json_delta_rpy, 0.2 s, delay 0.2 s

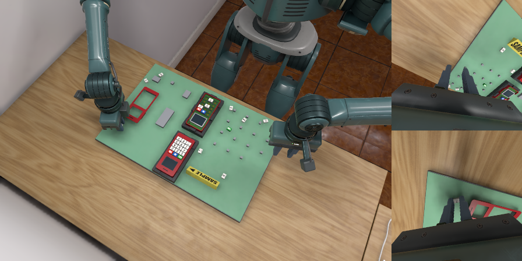R 543 -262 28, 0 0 -100, -88 -48 0, 14. L 419 204 114, 0 0 -100, 34 -94 0, 27. Base. Camera 791 139 838, -39 -21 -90, -49 87 1

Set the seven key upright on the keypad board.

{"right": {"position": {"x": -0.8, "y": 0.5, "z": 12.1}, "rotation": {"roll": 0.0, "pitch": 0.1, "yaw": -0.2}, "grip": 0.10}}
